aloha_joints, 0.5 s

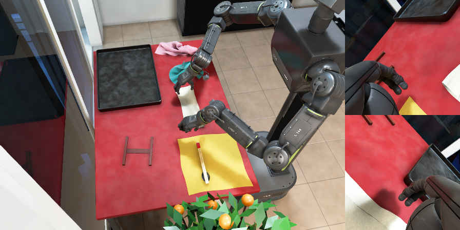R joints 48 52 -78 112 29 -63 64, 478 -184 71, -9 -1 -100, 99 9 -9, 60, tips 13 3 104, 20 75 105, 5 76 106, -8 34 55, -18 33 49. L joints 26 23 -49 103 13 -72 37, 503 54 72, 1 0 -100, -96 27 -1, 44, tips 13 -11 104, 20 -68 105, 6 -68 105, -8 -34 55, -18 -33 50. Torso joints 760. Base. Camera 705 749 1161, -10 -58 -81, -99 16 1
[0.457, 0.395, -0.848, 1.803, 0.230, -1.261, 0.638, 0.55, 0.013, -0.011, 0.104, 0.020, -0.068, 0.105, 0.006, -0.068, 0.105, -0.008, -0.034, 0.055, -0.018, -0.033, 0.050, 0.844, 0.915, -1.365, 1.951, 0.512, -1.092, 1.122, 0.75, 0.013, 0.003, 0.104, 0.020, 0.075, 0.105, 0.005, 0.076, 0.106, -0.008, 0.034, 0.055, -0.018, 0.033, 0.049, 0.760, 0.000, 0.000, 0.000]

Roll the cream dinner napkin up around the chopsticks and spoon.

[0.448, 0.423, -0.831, 1.822, 0.243, -1.261, 0.637, 0.55, 0.013, -0.011, 0.104, 0.020, -0.068, 0.105, 0.005, -0.068, 0.105, -0.008, -0.034, 0.055, -0.018, -0.033, 0.049, 0.833, 0.897, -1.362, 1.974, 0.486, -1.138, 1.169, 0.73, 0.013, 0.005, 0.104, 0.020, 0.074, 0.105, 0.005, 0.074, 0.106, -0.008, 0.034, 0.055, -0.018, 0.033, 0.049, 0.760, 0.000, 0.000, 0.000]
